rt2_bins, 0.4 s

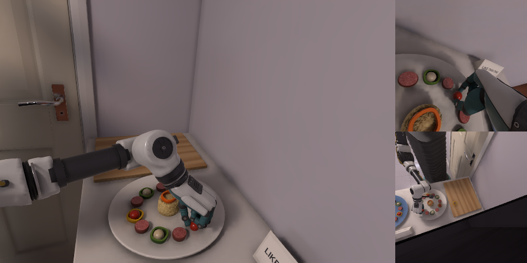R 495 -553 23, 0 0 -100, 53 -85 0, 9, tips 15 29 124, 15 63 126, 6 44 66, -10 41 59, -22 41 53. Base. Camera 157 -765 432, 75 53 -39, 61 -79 11

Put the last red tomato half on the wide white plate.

0 128 128 128 128 128 128 204 129 123 128 128 135 128 128 128 132 128 127 131 128 128 130 128 128 128
